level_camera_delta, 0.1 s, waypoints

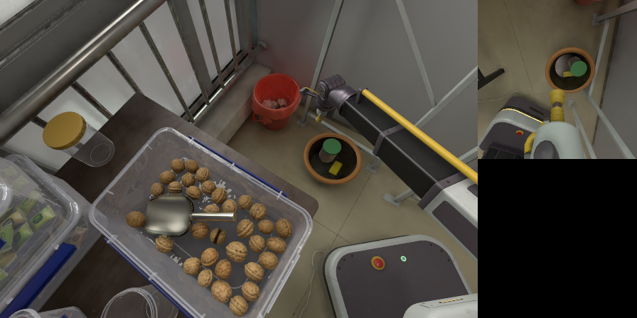R 236 818 507, 0 100 0, 48 0 88, 40. Camera 1279, -10 91 39, 99 10 0

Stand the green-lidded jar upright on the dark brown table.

R560590510501500500500
